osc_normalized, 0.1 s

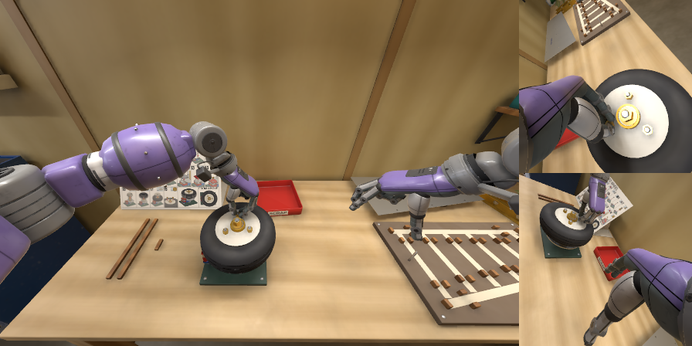R 416 -266 1070, 0 0 -100, 70 71 0, 96, tips 15 -12 123, 23 106 124, 6 106 125, -10 40 66. L 504 59 996, -4 25 -97, -16 95 26, 4, tips 15 -36 124, 24 -54 125, 7 -56 125, -10 -43 57. Base. Head 0 34. Camera 164 0 1360, 83 0 -56, 0 -100 0

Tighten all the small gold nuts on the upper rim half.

[0.000, 0.000, 0.000, 0.000, 0.000, 0.000, -1.00, 0.000, 0.000, 0.000, 0.000, 0.000, 0.000, 0.000, 0.000, 0.000, 0.000, 0.000, 0.000, -0.009, -0.027, -0.003, 0.001, 0.000, -0.201, 1.00, 0.000, 0.000, 0.000, 0.000, 0.000, 0.000, 0.000, 0.000, 0.000, 0.000, 0.000, 0.000, 0.000, 0.000, 0.000, 0.000, 0.000]
